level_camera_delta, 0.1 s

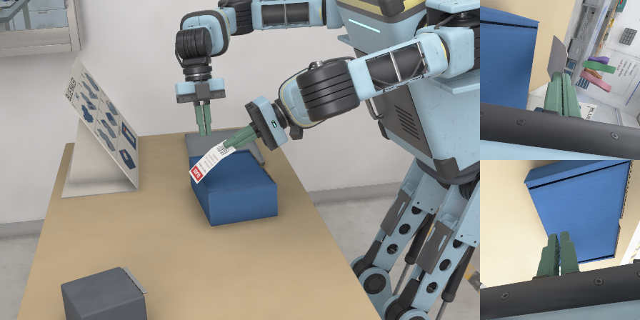R -110 524 1550, 7 97 -25, 97 -1 25, 4. L -49 522 1436, -87 40 -27, -39 -91 -12, 0. Base. Camera 1487, -2 36 93, 100 5 0

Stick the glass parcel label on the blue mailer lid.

R500500500500500500503 L518503546499503500500 B500500500
